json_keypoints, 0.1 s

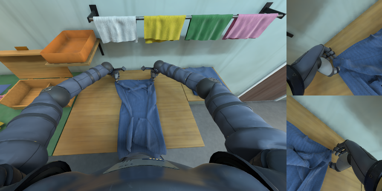R 717 -116 857, -5 0 -100, 100 0 -5, 32, tips 15 23 124, 21 70 126, 4 71 125, -13 72 122, -27 74 109. L 721 188 856, -5 0 -100, -100 -1 5, 35, tips 15 -22 124, 21 -72 125, 4 -72 125, -12 -72 122, -28 -75 109. Base. Head -3 54. Camera 123 -4 1445, 58 -3 -81, -5 -100 0
{"right": {"points": [723.0, -116.3, 976.7, 690.9, -116.2, 858.1, 742.9, -116.2, 855.5], "thumb": [15.0, 23.4, 124.1], "index": [21.2, 70.1, 125.5], "middle": [3.6, 70.9, 125.3], "ring": [-12.6, 71.5, 121.8], "little": [-27.3, 73.6, 109.4]}, "left": {"points": [727.0, 187.8, 975.4, 693.6, 187.6, 856.9, 748.9, 187.8, 854.2], "thumb": [15.3, -21.5, 123.9], "index": [21.4, -71.7, 125.1], "middle": [4.3, -72.0, 125.1], "ring": [-12.4, -72.3, 122.0], "little": [-28.0, -74.7, 109.0]}, "base": [0.0, 0.0, 0.000], "head": [-0.049, 0.951]}

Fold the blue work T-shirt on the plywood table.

{"right": {"points": [722.6, -116.8, 974.9, 691.2, -116.8, 856.3, 742.8, -116.7, 853.8], "thumb": [15.2, 23.6, 124.3], "index": [21.2, 70.0, 125.5], "middle": [3.6, 70.8, 125.3], "ring": [-12.6, 71.4, 121.8], "little": [-27.2, 73.0, 109.4]}, "left": {"points": [727.1, 187.3, 973.8, 693.9, 187.0, 855.3, 748.8, 187.3, 852.7], "thumb": [15.4, -21.4, 123.9], "index": [21.4, -71.8, 125.1], "little": [-27.9, -74.9, 108.9]}, "head": [-0.048, 0.951]}
